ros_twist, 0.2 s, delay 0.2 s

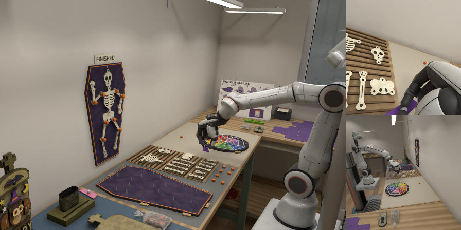R 527 -65 81, 0 2 -100, 90 -45 0, 0, tips 24 52 154, 26 80 156, 9 64 89, -15 61 79, -31 60 72. Base. Camera -73 1176 641, 52 -81 -28, -83 -56 5

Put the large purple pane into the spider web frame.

twist: {linear: {x: -0.049, y: -0.274, z: 0.001}, angular: {x: 0.01, y: 0.01, z: -0.04}}
gripper: {position: 0.000}
thumb: {thumb_x: 0.000, thumb_y: 0.000, thumb_z: 0.000}
index: {index_x: 0.000, index_y: 0.000, index_z: 0.000}
middle: {middle_x: 0.000, middle_y: 0.000, middle_z: 0.000}
ring: {ring_x: 0.000, ring_y: 0.000, ring_z: 0.000}
little: {little_x: 0.000, little_y: 0.000, little_z: 0.000}
cmd_vel: {linear: {x: 0.000, y: 0.000}, angular: {z: 0.00}}
